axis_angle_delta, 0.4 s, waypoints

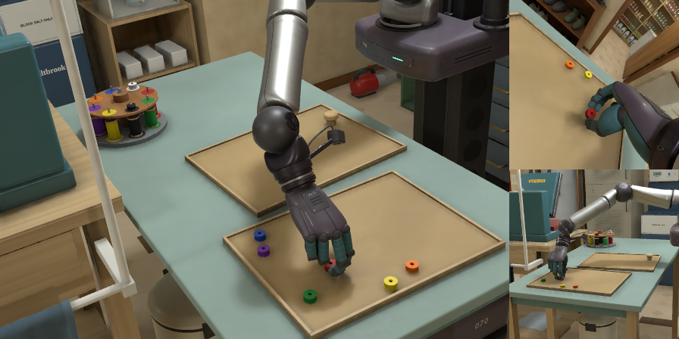R 583 431 804, 0 0 -100, -3 100 0, 21, tips 15 29 124, 24 65 125, 6 65 125, -10 41 66, -21 39 60. Base. Camera 1058 1156 1501, -38 -77 -51, -87 49 -10

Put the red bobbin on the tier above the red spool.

position: 0.0 0.0 -0.1; gripper: 0.2; thumb: 0.1 0.8 -0.2; index: -0.1 -0.5 -0.1; middle: 0.0 -0.4 -0.1; ring: 0.0 0.0 -0.2; little: 0.0 0.0 -0.2
base: 0.0 0.0 0.0
